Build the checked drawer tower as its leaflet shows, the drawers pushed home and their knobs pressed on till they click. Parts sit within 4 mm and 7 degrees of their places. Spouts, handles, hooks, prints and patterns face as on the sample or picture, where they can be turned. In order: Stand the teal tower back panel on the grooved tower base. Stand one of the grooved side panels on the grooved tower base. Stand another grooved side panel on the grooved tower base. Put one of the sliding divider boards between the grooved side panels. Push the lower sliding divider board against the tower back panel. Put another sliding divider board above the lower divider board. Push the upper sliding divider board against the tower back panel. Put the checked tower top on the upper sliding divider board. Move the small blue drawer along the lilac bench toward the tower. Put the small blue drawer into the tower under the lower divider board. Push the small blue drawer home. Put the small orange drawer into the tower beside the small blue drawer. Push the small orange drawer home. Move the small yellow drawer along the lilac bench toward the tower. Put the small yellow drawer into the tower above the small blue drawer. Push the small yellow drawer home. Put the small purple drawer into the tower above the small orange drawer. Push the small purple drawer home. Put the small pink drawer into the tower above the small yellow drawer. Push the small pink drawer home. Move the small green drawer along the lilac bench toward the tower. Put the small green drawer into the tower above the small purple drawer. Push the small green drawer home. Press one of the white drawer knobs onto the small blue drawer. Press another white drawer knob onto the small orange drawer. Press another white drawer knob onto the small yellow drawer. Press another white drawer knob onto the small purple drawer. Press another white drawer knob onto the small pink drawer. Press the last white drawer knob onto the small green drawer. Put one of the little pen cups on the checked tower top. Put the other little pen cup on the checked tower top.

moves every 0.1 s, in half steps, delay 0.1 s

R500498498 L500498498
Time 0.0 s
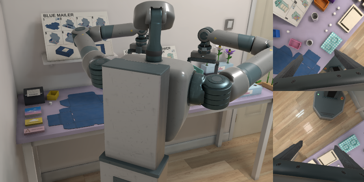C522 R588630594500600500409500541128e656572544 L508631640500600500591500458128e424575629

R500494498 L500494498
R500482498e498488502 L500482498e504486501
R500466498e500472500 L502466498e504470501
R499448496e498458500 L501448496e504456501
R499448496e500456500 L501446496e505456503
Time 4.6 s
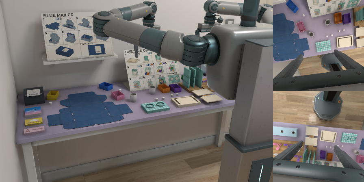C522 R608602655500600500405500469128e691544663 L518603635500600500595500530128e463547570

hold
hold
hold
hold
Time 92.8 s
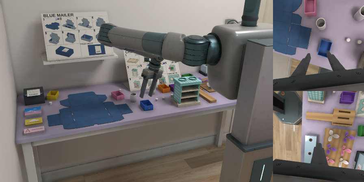C522 R653633686500600500470500595000e731571651 L516663624479598502577515562065e467561580

L521532491505558476500
L517538492504548481500
L511538493503530487500
L505528497
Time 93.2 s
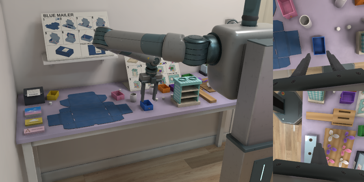C522 R653633686500600500470500595000e731571651 L520669623495599509594502533065e462564571

L502516498
hold
hold
hold
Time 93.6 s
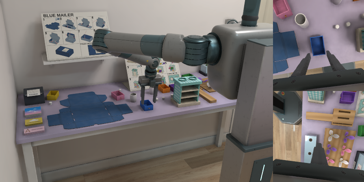C522 R653633686500600500470500595000e731571651 L520672623497599510595500530065e462566570

L502508498502500500500
L504520499
L504532499
L502536500
L502530498
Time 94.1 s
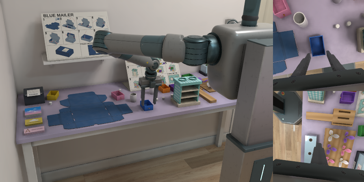C522 R653633686500600500470500595000e731571651 L520676623497599510595500530065e462570571

L502520498
hold
hold
L500500500
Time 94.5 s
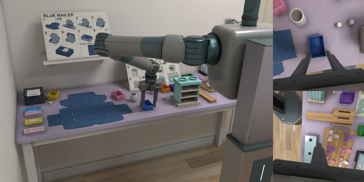C522 R653633686500600500470500595000e731571651 L521680623497599510595500530065e463571572

L500500500500500500489
hold
L500498498
hold
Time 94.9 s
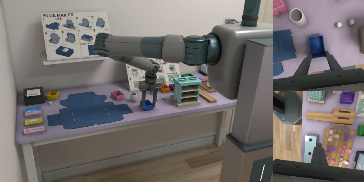C522 R653633686500600500470500595000e731571651 L520680623497599510595500530056e463571572

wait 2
L502486498
L502470498
L503448497e497470497
L511436493e498460498
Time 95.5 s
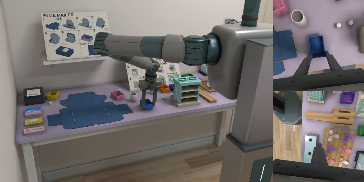C522 R653633686500600500470500595000e731571651 L521676623497599510595500530056e462569571

L531440485
L558456475
L588474464
L609484457
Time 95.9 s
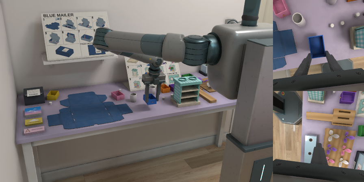C522 R653633686500600500470500595000e731571651 L529667619497599510595500531056e464565574

L621492456e557524590
L628498459e572530603
L631504464e584532610
L632508468
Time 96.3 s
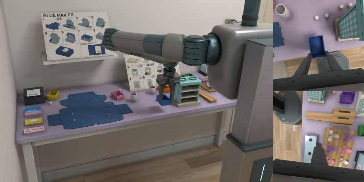C522 R653633686500600500470500595000e731571651 L548666613496599510595500531056e471568586

L632510474
L631514479
L624520497
L612524514
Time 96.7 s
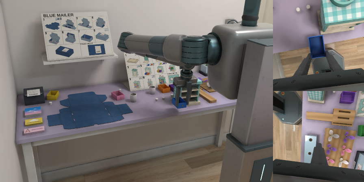C522 R653633686500600500470500595000e731571651 L571669609496599510595500531056e490576605

L585526524e585528550
L558522528e554516531
L525516527
L504510526
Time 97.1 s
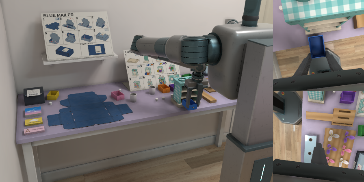C522 R654633686500600500470500595000e731571651 L586674614496599510595500531056e508583616

hold
L495502507
hold
hold
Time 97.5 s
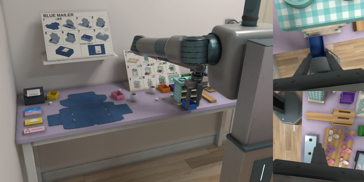C522 R653633686500600500470500595000e731571651 L585674616497599510595500530056e507583616

hold
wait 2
L497498497
hold
L497498497
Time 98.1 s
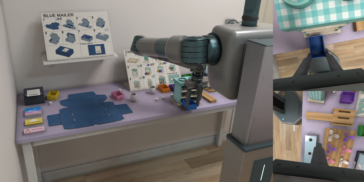C522 R653633686500600500470500595000e731571651 L585674617497599510595500530056e507583616

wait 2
L498498498
L498498500
L497498505500502500500
L496498509
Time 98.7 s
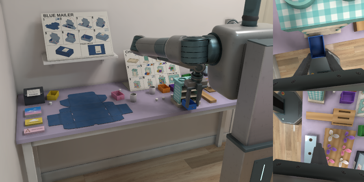C522 R653633686500600500470500595000e731571651 L585674617497599510595500530056e507583616

L494498512
L494498512
L494498512
L492498512
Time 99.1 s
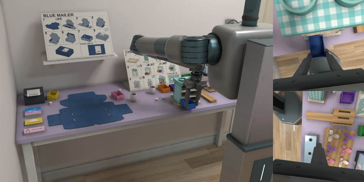C522 R653633686500600500470500595000e731571651 L584674619497599510596500530056e506582616

L493500514
L494500512
L495498507
hold
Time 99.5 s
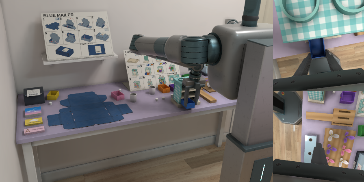C522 R653633686500600500470500595000e731571651 L583674622497599510596500530056e505581615

hold
hold
L497500507
L494500520
L488500538500498500500
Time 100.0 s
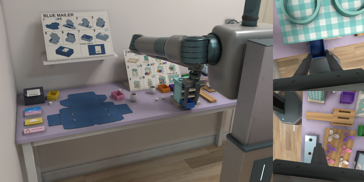C522 R653633686500600500470500595000e731571651 L583674623497599510596500530056e505581615

L484500549
L484500547
L488500538
L493498522
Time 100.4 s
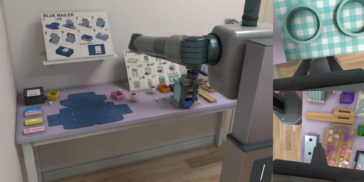C522 R653633686500600500470500595000e731571651 L581675630497599510595500530056e504580615

L496500509502500500507
hold
hold
L500498498500500500500
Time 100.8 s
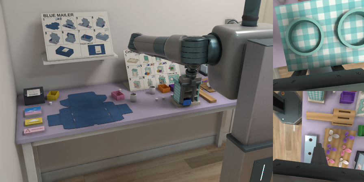C522 R653633686500600500470500595000e731571651 L580675633497599510595500530063e503579615

L499498496
L501498487
L505498478
L507502470509500502500
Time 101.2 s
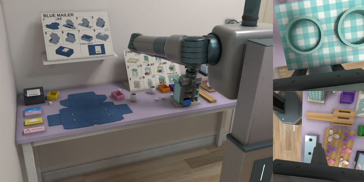C522 R653633686500600500470500595000e731571651 L581675632497599510595500530063e503579615

L509506467515500505500
L507508470520500508500
L505506478520498508500
hold
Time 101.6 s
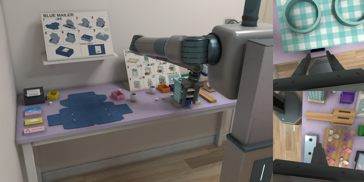C522 R653633686500600500470500595000e731571651 L582676627493598520595500531063e507583616

L501500494
L499500496502500500500
L499500496502500500467
hold
